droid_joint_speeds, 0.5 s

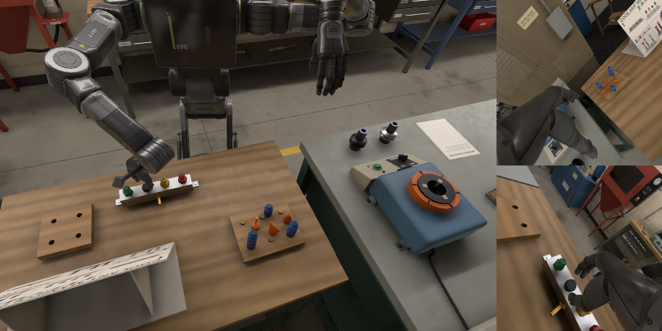R joints 89 15 -111 69 -79 105 7, 457 -155 924, 1 1 -100, -70 -72 -1, 38, tips 15 20 125, 23 74 125, 6 73 125, -10 40 66, -22 39 59. L joints 103 86 -62 128 91 -94 41, 335 352 1223, 0 0 -100, -100 0 0, 96, tips 15 12 123, 21 -106 124, 4 -106 125, -13 -107 122, -28 -104 102. Torso joints 361. Base. Camera 967 97 1640, -62 9 -78, 7 100 6

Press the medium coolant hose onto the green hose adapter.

[0.27, 0.19, -0.30, 0.95, -0.91, -0.43, -1.12, 0.60, 0.000, 0.000, 0.000, 0.000, 0.000, 0.000, 0.000, 0.000, 0.000, 0.000, 0.000, 0.000, 0.000, 0.000, 0.000, 0.00, 0.00, 0.00, 0.00, 0.00, 0.00, 0.00, 0.00, 0.000, 0.000, 0.000, 0.000, 0.000, 0.000, 0.000, 0.000, 0.000, 0.000, 0.000, 0.000, 0.000, 0.000, 0.000, 0.001, 0.000, 0.000, 0.000]
